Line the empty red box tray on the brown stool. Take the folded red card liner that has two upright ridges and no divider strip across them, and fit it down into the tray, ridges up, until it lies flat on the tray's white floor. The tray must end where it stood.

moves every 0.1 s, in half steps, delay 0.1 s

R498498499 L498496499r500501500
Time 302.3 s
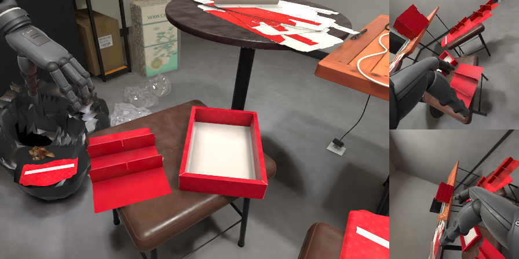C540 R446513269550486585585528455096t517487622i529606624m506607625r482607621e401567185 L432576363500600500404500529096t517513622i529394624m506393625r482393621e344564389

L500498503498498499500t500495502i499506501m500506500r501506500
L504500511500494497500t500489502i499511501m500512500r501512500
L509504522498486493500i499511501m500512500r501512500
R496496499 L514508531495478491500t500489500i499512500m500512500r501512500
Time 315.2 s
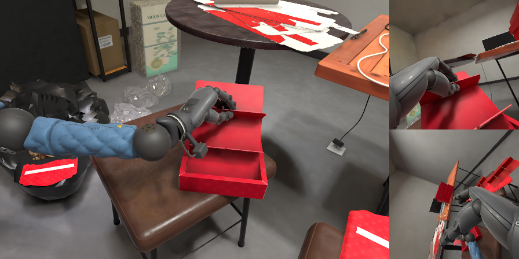C540 R446513269550486585585528455096t517487622i529606624m506607625r482607621e401567186 L527591375570557543482572433000t517459623i524445624m506448625r487451621e411589350

L501526538469500504500
L502530537468500503500
L502532534468500503500
L501528528472500504500
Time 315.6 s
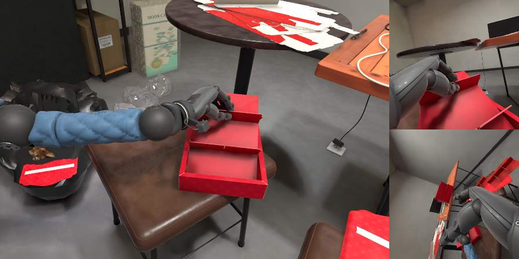C540 R446513269550486585585528455096t517487622i529606624m506607625r482607621e401567186 L527599383568568527480553417000t517459623i524445624m506448625r487451621e411588352

L500522523478498503500
L499514514483498502500
L498508509489500501500
hold
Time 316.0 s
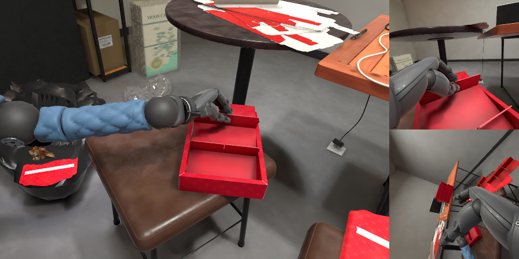C540 R446513269550486585585528455096t517487622i529606624m506607625r482607621e401567186 L528605388566573515480536409000t517459623i524445624m506448625r487451621e412587353

L497498500
hold
hold
L497498498501500498500i499512495
L498504496504500498500
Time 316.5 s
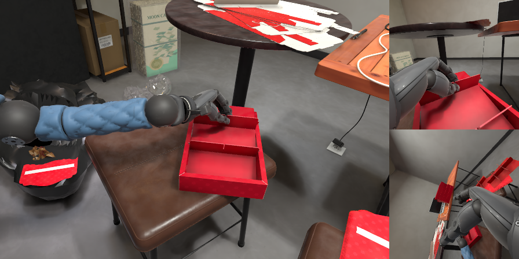C540 R446513269550486585585528455096t517487622i529606624m506607625r482607621e401567186 L528606389566574513479534408000t517459623i524445624m506448625r487451621e412586354

L496510495507500498500
L496514492508500499500
L496518492507500498500
L498516493
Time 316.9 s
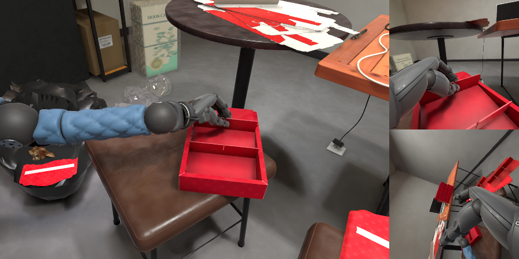C540 R446513269550486585585528455096t517487622i529606624m506607625r482607621e401567186 L528609388567573516480538410000t517459623i524445624m506448625r487451621e412588352

L498510496496500499500
L498506499489500501500
L498500503483500502500
L498496506480500503500e509488512
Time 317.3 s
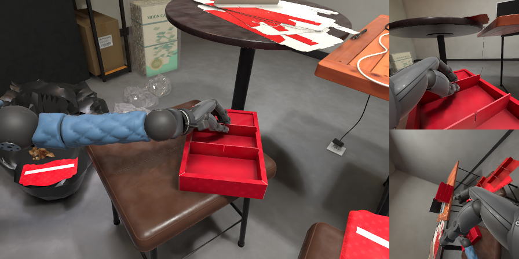C540 R446513269550486585585528455096t517487622i529606624m506607625r482607621e401567186 L528612387567573514480536409000t517459623i524445624m506448625r487451621e412588351

L498496509480500503500
L498496509480500503500
L499496504484500501500
L498496503492500501500
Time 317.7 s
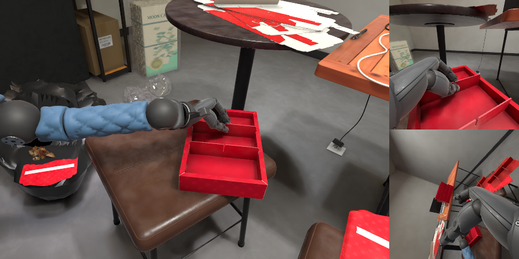C540 R446513269550486585585528455096t517487622i529606624m506607625r482607621e401567186 L528613388566575503479521405000t517459623i524445624m506448625r487451621e412586354

L497496500496500502500
hold
hold
hold
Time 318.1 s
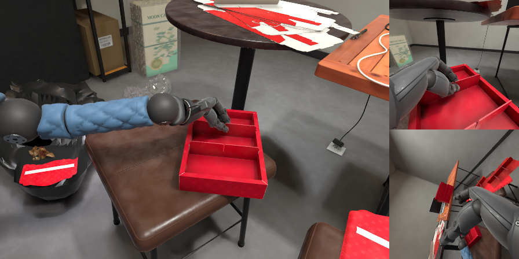C540 R446513269550486585585528455096t517487622i529606624m506607625r482607621e401567186 L528613388565576499479517404000t517459623i524445624m506448625r487451621e413586354

hold
L498494499
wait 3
Lt501491497i500506498m500502499r500501500
L496496499t501500500i500501500m500501500r500501500
Lt500501500i500499500m500499500r500499500
Lt500501500i500498500m500498500r500498500
L498496499502498501500t500501500i500498500m500497500r500497500
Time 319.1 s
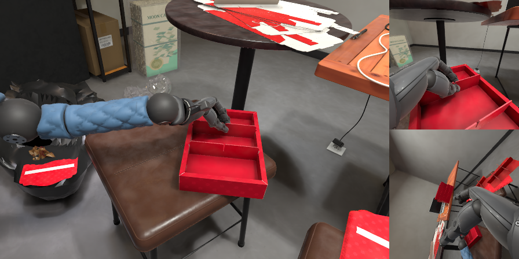C540 R446513269550486585585528455096t517487622i529606624m506607625r482607621e401567186 L527613388565576499479517404000t517461624i524444625m506447625r487450621e413586354

L498496499502496504500t500502500i500497500m500497500r500497500
L498496499503494510500t500509500i501492500m500490500r499486501
L498494499503492512500t500514499i501487500m500489499r498483500
L497492498505492514500t500517500i502483500m500485500r498481500
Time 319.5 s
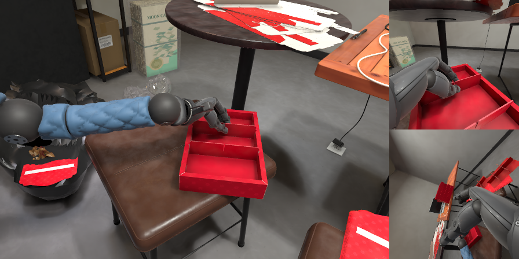C540 R446513269550486585585528455096t517487622i529606624m506607625r482607621e401567186 L527613388562578502481518403006t517464624i525440625m506443625r487445621e414585353

L497494498505492514500t500518500i502482500m500484500r498482499
L498496499505492514500t500514500m500485500r499487500
L498500499503492512500i501494500m500489500r499491500
L497502498503494510500
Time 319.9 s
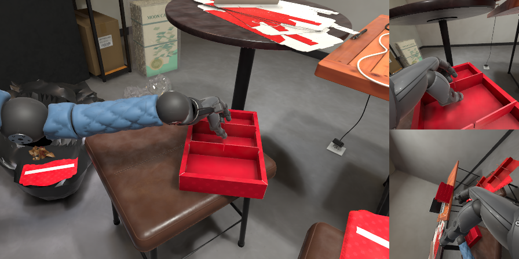C540 R446513269550486585585528455096t517487622i529606624m506607625r482607621e401567186 L527613388553584508486519403046t517484624i527420625m506423625r485422621e419582351

L497502498503494510500m500498500
L497502500504494508500
L496506499502496507500
L497512498
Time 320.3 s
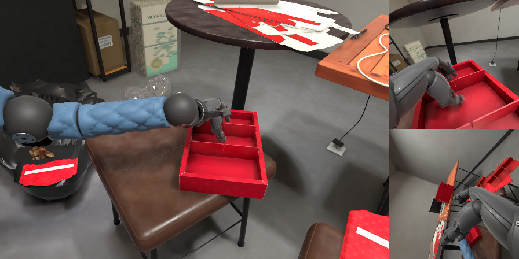C540 R446513269550486585585528455096t517487622i529606624m506607625r482607621e401567186 L527615388546588513489520403054t517488623i527418625m506418625r484418621e423580349

L498514499
L497516500
L497516500
L497516498t499500500
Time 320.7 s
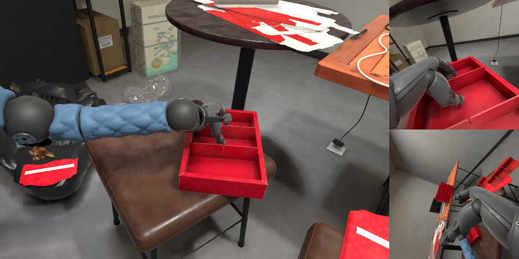C540 R446513269550486585585528455096t517487622i529606624m506607625r482607621e401567186 L527619388545588513489520403054t517488623i527418625m506418625r484418621e423580348

L497512498500500500500
L497508500497500500500
L500504500494500501500
L497502500t500501500
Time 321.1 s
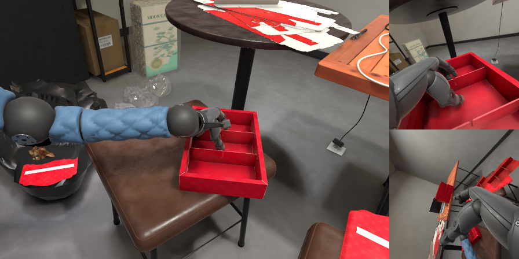C540 R446513269550486585585528455096t517487622i529606624m506607625r482607621e401567186 L527622388545589512489519402053t517488623i527418625m506418625r484418621e424580347

L497504500497500500500
hold
hold
L497496498t500501501
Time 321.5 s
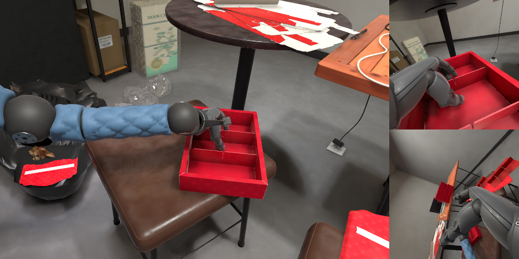C540 R446513269550486585585528455096t517487622i529606624m506607625r482607621e401567186 L527623389544589510489516402053t517488623i527418625m506418625r484418621e424579347

L497488498
L497472498
L497454500t500503500i500497500m500497500r500497500
L493444500t500508499i501492500m500492500r499492500
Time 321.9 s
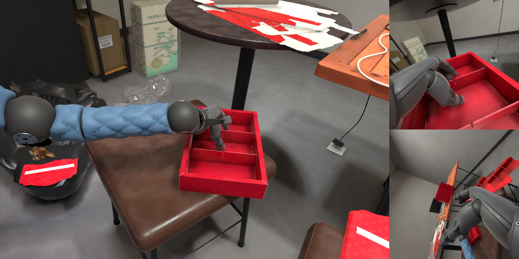C540 R446514269550486585585528455096t517487622i529606624m506607625r482607621e401567186 L527621388544589510489516402054t517489624i527418625m506418625r484418621e424580348

L487442497498500499500
L473444499496500495500
L458448498495500491500t500502500
L442454496493502487500e445534526
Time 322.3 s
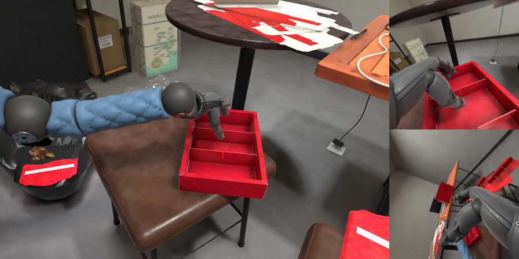C540 R446513269550486585585528455096t517487622i529606624m506607625r482607621e401567186 L524609388546588509489515402069t517496623i527411625m506411625r484410621e421581350

L429458493491502485500e434538527
L424458494489502484500e431536520
L425460493491502483500e433532512
L432462493491502485500e441526508
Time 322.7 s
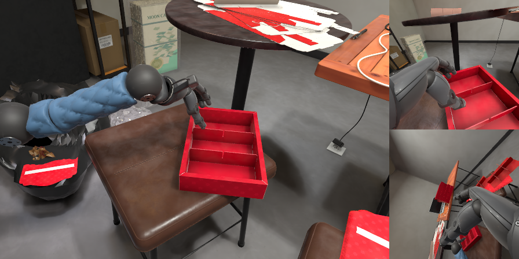C540 R446513269550486585585528455096t517487622i529606624m506607625r482607621e401567186 L510600387555583502489510401070t517497623i527410625m506410625r484410621e406590355

L441468495491502488500e452520503
L458478495495500491500e467512500
L474486498496500495500
L488492499
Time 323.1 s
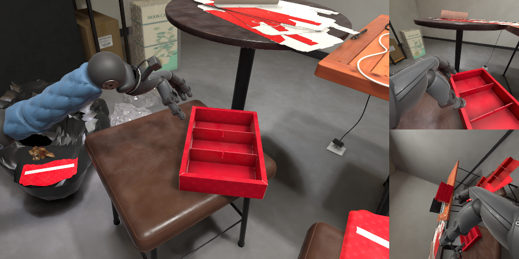C540 R446513269550486585585528455096t517487622i529606624m506607625r482607621e401567186 L497593386564577497489505401070t517497623i527410625m506410625r484410621e394595357

L496496499
hold
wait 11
L498498499
hold
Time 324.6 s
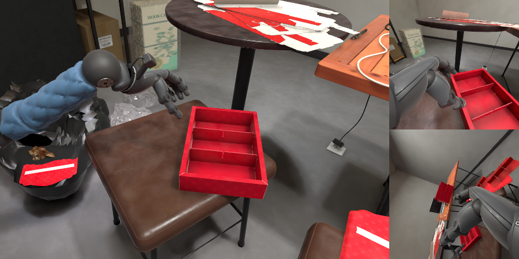C540 R446513269550486585585528455096t517487622i529606624m506607625r482607621e401567186 L496592386564577496489505401070t517497623i527410625m506410625r484410621e393595357

hold
L498496499
hold
hold
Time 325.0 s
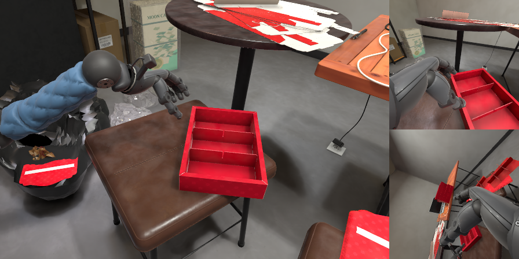C540 R446513269550486585585528455096t517487622i529606624m506607625r482607621e401567186 L496593386564577497489505401070t517497623i527410625m506410625r484410621e393595357

done
